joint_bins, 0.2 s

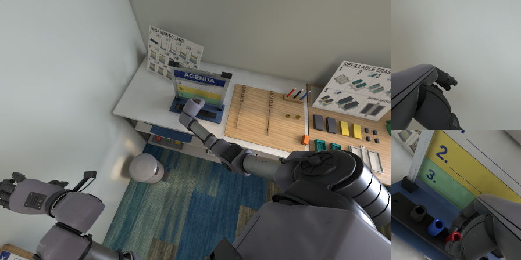R joints 20 4 63 -32 -65 68, 561 -392 66, 2 -2 -100, 51 -86 3, 12, tips 15 33 124, 21 59 125, 5 61 125, -12 43 55, -28 40 51. L joints 9 4 132 149 66 -149, 560 273 397, 65 28 -71, -56 -45 -69, 96, tips 15 12 123, 26 -105 124, 5 -106 125, -16 -106 122, -40 -102 103. Torso joints 579. Base. Camera 202 -41 869, 29 -28 -92, -70 -71 0

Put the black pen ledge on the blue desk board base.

128 128 124 126 132 131 0 128 128 128 128 128 128 128 128 128 128 128 128 128 128 128 128 128 128 128 128 128 255 128 128 128 128 128 128 128 128 128 128 128 128 128 128 128 128 128 128 128
